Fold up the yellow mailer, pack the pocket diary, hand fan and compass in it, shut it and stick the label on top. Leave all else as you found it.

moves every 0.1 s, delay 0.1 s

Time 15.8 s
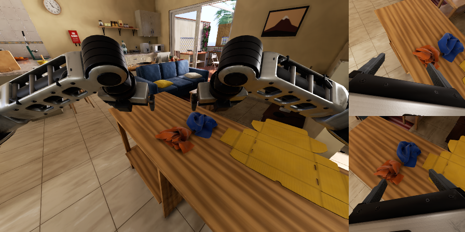C533 R532551339509574567599490499110e594537295 L465551338489574566599510506110e405537290 E499533

B505500471
B508500461
R501500500500501500500 L501500500 B510500451
R502500500 B511499443
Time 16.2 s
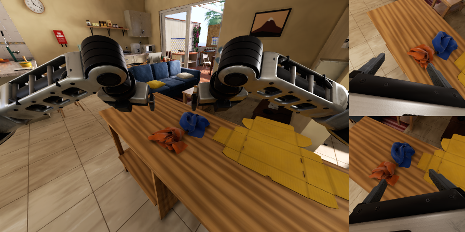C533 R532551339509574567599490499110e594537295 L465551338489574567599510506110e405537291 E499533

L501500501 B512499436
B514499430
L501500500 B515499425
B515499422
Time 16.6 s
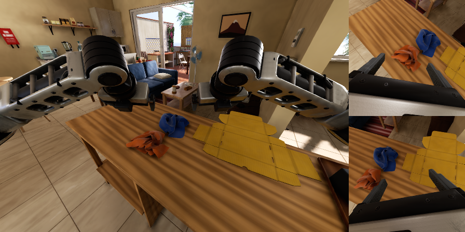C533 R532551339509574567599490498110e594537295 L465551338489574567599510506110e406537291 E499533

B514499420
B514499421
B514499423
B514499426
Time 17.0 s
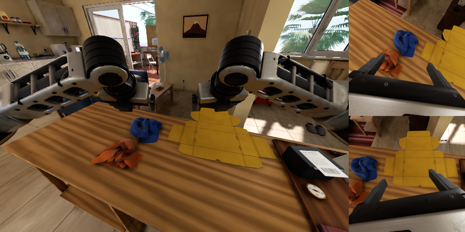C533 R532551339509574567599490498110e594537295 L466551338489574566599510506110e406537291 E499533

B513499431
B512499438
B510500446
B509500454
